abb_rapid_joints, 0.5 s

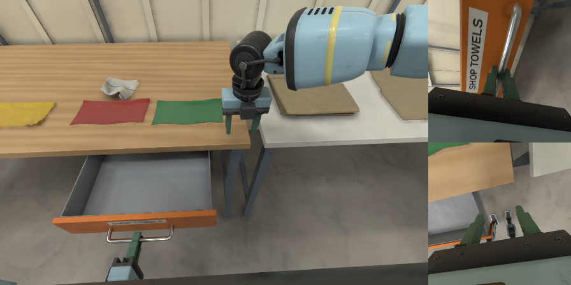R joints 130 19 -116 84 -73 72 59, 553 -98 932, 1 -1 -100, 0 -100 1, 60. L joints 63 42 -124 115 -54 -100 31, 336 208 719, 97 1 -25, -25 0 -97, 12. Torso joints 422. Base. Head -3 50. Camera 183 -4 1325, 64 -3 -77, -5 -100 0
T_ROB_R: MoveAbsJ [130.4,18.8,-115.8,84.0,-73.1,71.8,59.0], vmax, fine, tool0;
T_ROB_R: g_MoveTo 60.2;
T_ROB_L: MoveAbsJ [63.2,41.9,-123.8,115.3,-53.9,-99.5,31.1], vmax, fine, tool0;
T_ROB_L: g_MoveTo 11.7;
Set_torso [421.8];
Set_base [0.0,0.0,0.0];
Set_head [-2.9,50.5];

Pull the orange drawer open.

T_ROB_R: MoveAbsJ [130.4,18.8,-115.8,84.0,-73.1,71.8,59.1], vmax, fine, tool0;
T_ROB_L: MoveAbsJ [61.5,42.0,-124.7,115.8,-55.6,-100.9,30.5], vmax, fine, tool0;
T_ROB_L: g_MoveTo 0.0;
